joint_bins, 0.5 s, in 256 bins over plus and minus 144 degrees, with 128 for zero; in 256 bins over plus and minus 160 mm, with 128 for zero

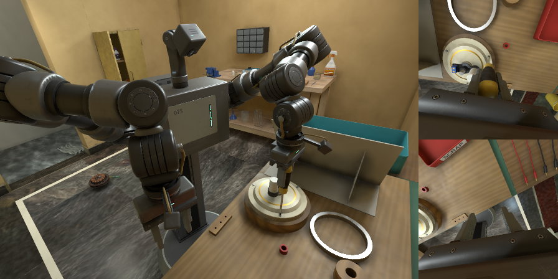R joints 133 34 -122 110 -72 30 -19, 489 -271 248, 0 0 -100, 0 -100 0, 56. L joints 124 8 -113 97 -69 32 9, 507 77 228, 0 1 -100, 19 -98 -1, 29. Torso joints 690. Base. Camera 787 -345 634, -75 46 -48, 56 83 -7

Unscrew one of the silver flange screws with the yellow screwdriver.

128 128 128 128 128 128 128 130 128 128 128 128 128 128 185 0 128 128 128 128
